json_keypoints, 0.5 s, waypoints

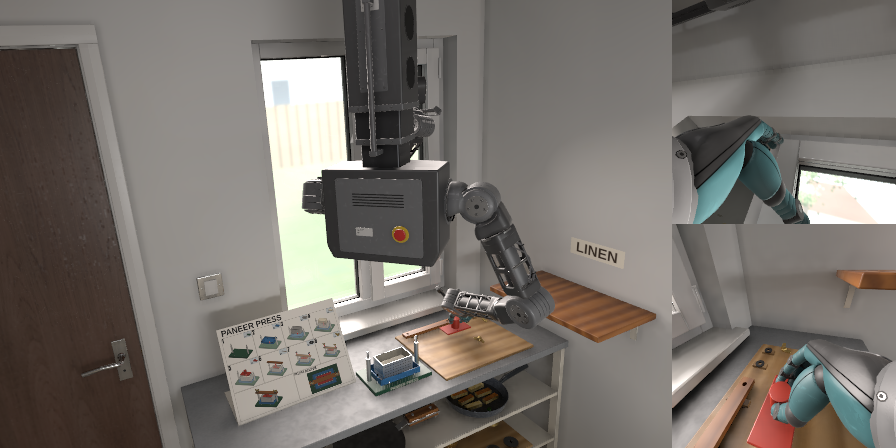R 418 -113 88, 35 41 -84, 76 -65 0, 25, tips 15 26 124, 24 66 126, 6 65 125, -10 41 57. L 463 116 970, 85 52 13, 36 -36 -86, 96, tips 15 12 123, 21 -106 124, 4 -106 125, -13 -107 122. Base. Camera -1213 -425 982, 86 42 -28, 42 -90 -7
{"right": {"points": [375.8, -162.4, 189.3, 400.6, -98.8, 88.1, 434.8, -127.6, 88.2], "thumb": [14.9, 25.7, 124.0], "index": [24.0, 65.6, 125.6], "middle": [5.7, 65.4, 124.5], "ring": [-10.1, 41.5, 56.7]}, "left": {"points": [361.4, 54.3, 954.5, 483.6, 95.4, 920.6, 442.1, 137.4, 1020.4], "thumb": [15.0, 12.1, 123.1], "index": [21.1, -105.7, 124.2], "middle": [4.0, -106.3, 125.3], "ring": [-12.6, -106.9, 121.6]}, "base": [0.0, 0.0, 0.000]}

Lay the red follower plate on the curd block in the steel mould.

{"right": {"points": [318.1, -84.2, 256.8, 348.6, -25.3, 155.7, 371.5, -44.5, 155.7], "thumb": [17.1, 46.6, 117.8], "index": [21.7, 54.0, 121.6], "middle": [5.5, 56.9, 121.5], "ring": [-10.1, 41.6, 56.4]}, "left": {"points": [361.5, 54.3, 954.5, 483.6, 95.4, 920.5, 442.2, 137.4, 1020.3]}, "base": [-0.1, 0.1, 0.000]}
